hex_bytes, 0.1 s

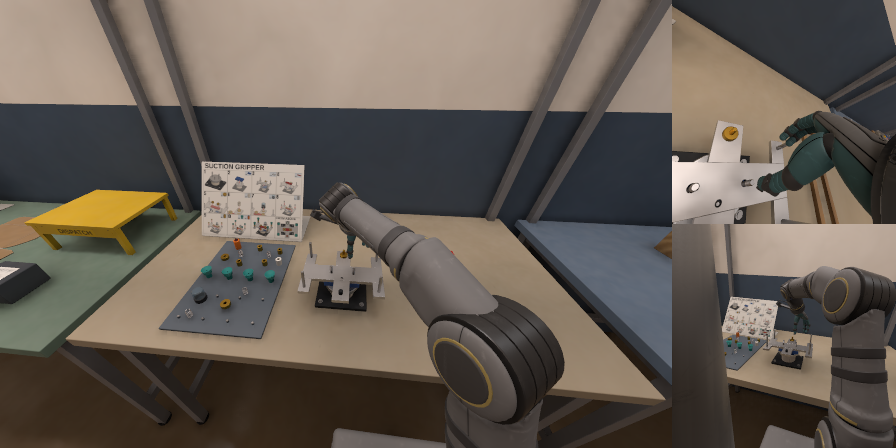R 63 407 472, -2 100 -2, 66 3 75, 56, tips 13 4 105, 17 72 106, 4 73 105. Base. Camera 563, 0 57 82, 100 0 0

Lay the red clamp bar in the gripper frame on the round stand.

76A8F68078018017806F18017D47FF7FF81A7FB8007EA801800800800
